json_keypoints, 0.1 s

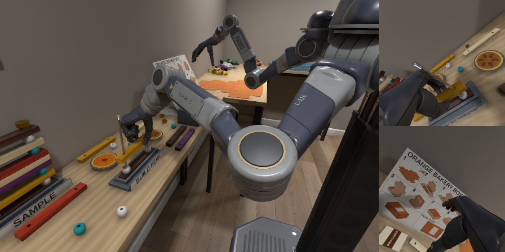R 569 -387 254, 9 -4 -99, 99 -7 10, 96, tips 15 -12 123, 21 106 124, 4 106 125, -13 107 122, -28 104 102. L 584 243 91, 0 1 -100, -100 0 0, 18, tips 15 -31 124, 25 -63 125, 6 -63 125, -9 -40 59, -21 -40 53. Base. Camera 258 695 412, 30 -84 -44, -94 -34 2
{"right": {"points": [557.6, -381.9, 372.9, 511.2, -382.4, 248.0, 626.4, -390.6, 259.1], "thumb": [15.0, -12.1, 123.1], "index": [21.1, 105.7, 124.2], "middle": [4.0, 106.4, 125.3], "ring": [-12.5, 106.7, 121.6], "little": [-28.1, 104.4, 102.2]}, "left": {"points": [583.9, 242.1, 210.8, 565.0, 242.9, 90.8, 602.8, 242.9, 90.8], "thumb": [15.2, -30.5, 124.2], "index": [24.6, -63.2, 124.8], "middle": [5.9, -63.5, 124.9], "ring": [-9.4, -40.5, 58.8], "little": [-21.1, -39.9, 53.2]}, "base": [0.0, 0.0, 0.000]}

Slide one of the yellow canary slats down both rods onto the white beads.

{"right": {"points": [557.4, -381.7, 373.1, 511.0, -382.2, 248.2, 626.2, -390.4, 259.3], "thumb": [14.9, -12.0, 123.1], "index": [21.1, 105.6, 124.3], "middle": [3.9, 106.3, 125.3], "ring": [-12.6, 106.7, 121.6]}, "left": {"points": [583.4, 241.8, 204.9, 571.9, 242.4, 85.0, 595.0, 242.4, 84.9], "thumb": [19.1, -64.8, 108.9], "index": [21.5, -46.2, 118.3], "middle": [5.8, -46.2, 117.1], "ring": [-10.0, -41.0, 57.6], "little": [-21.0, -40.7, 52.0]}}
